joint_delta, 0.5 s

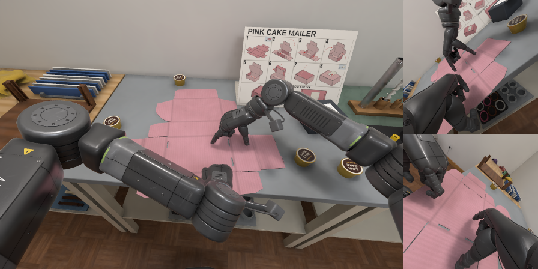R joints 77 38 -68 83 99 -69 -48, 546 -125 787, 0 0 -100, 9 100 0, 72, tips 15 -12 123, 15 105 124, 7 43 75, -10 40 66, -22 39 60. L joints 94 5 -105 121 38 -94 110, 378 -75 778, 8 -1 -100, -98 18 -8, 26, tips 16 -18 107, 16 -75 108, 6 -44 74, -9 -40 66, -21 -39 59. Torso joints 185. Base. Head -3 39. Camera 159 -6 1265, 67 -4 -75, -5 -100 1

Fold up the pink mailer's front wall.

R493499499497497506495501t500500500i501500501m500500500r500500500l500500500 Lt500500500i499500500m500500499r500500500l499500501 B500500500
